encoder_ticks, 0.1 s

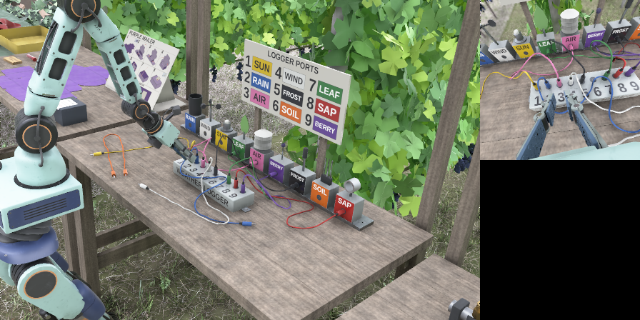R joints 19 17 11 144 -9 -22 -6, 496 -48 107, 66 -1 -75, 7 -99 7, 23. Torso joints 367. Base. Camera -453 -1362 922, 60 66 -45, 76 -65 5
2269,2245,2169,3684,1941,1800,1976,23,367,0,0,2048

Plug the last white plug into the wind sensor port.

2222,2173,2143,3660,1918,1978,1888,28,367,0,0,2048
